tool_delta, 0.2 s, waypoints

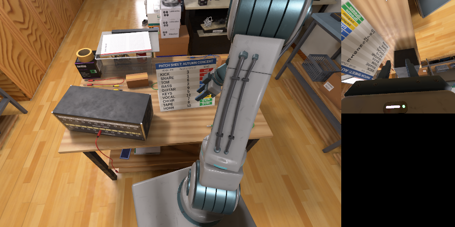R 129 563 516, -49 86 13, -24 1 -97, 41. Base. Head -17 54. Camera 1609, 0 81 59, 100 0 0

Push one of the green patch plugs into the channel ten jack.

R561487522494500490500
